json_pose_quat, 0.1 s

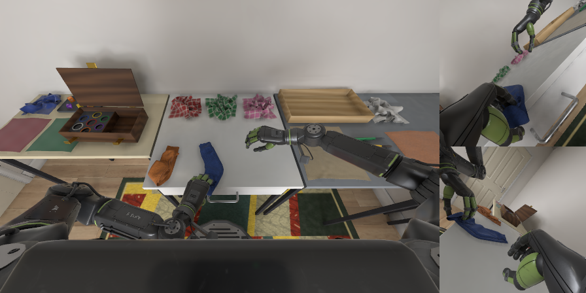R 445 -139 851, 12 48 -87, 22 85 49, 24, tips 15 27 124, 21 66 125, 4 67 125, -13 67 122, -27 68 110. L 286 50 786, 40 -14 -90, -85 30 -43, 42, tips 15 -18 124, 21 -75 126, 5 -75 125, -13 -76 122, -27 -78 109. Base. Head 0 55. Camera 94 -1 1362, 57 0 -82, 0 -100 0
{"right": {"position": [0.445, -0.139, 0.851], "rotation": [0.029, 0.120, 0.960, 0.251], "gripper": 0.024, "thumb": [0.015, 0.027, 0.124], "index": [0.021, 0.066, 0.125], "middle": [0.004, 0.067, 0.125], "ring": [-0.013, 0.067, 0.122], "little": [-0.027, 0.068, 0.110]}, "left": {"position": [0.286, 0.050, 0.786], "rotation": [0.128, -0.563, 0.797, -0.177], "gripper": 0.042, "thumb": [0.015, -0.018, 0.124], "index": [0.021, -0.075, 0.126], "middle": [0.005, -0.075, 0.125], "ring": [-0.013, -0.076, 0.122], "little": [-0.027, -0.078, 0.109]}, "base": [0.000, 0.000, 0.000], "head": [-0.002, 0.961]}

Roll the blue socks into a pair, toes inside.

{"right": {"position": [0.444, -0.139, 0.851], "ring": [-0.012, 0.067, 0.122], "little": [-0.027, 0.069, 0.110]}, "left": {"position": [0.286, 0.050, 0.779], "rotation": [0.166, -0.553, 0.784, -0.228], "gripper": 0.040, "index": [0.022, -0.074, 0.126], "middle": [0.005, -0.073, 0.125]}, "head": [-0.004, 0.961]}
